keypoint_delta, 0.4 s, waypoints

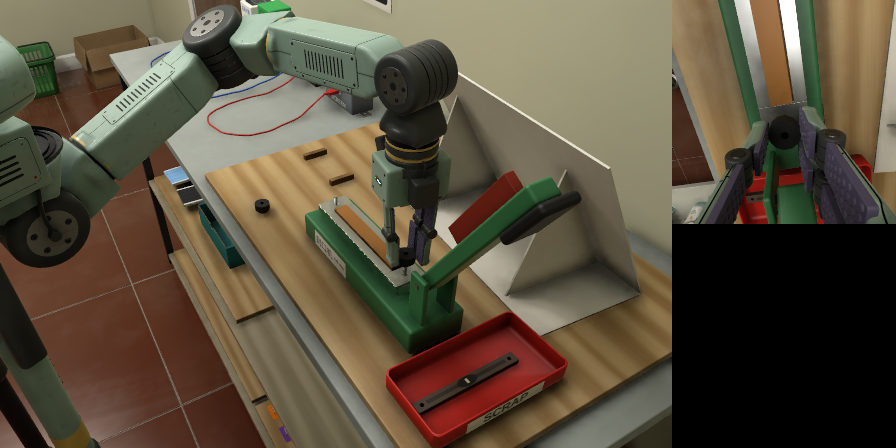R 80 509 602, 0 100 0, 94 0 34, 25. Camera 638, -2 61 79, 100 3 0

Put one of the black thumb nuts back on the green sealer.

R500504500504500502496500499
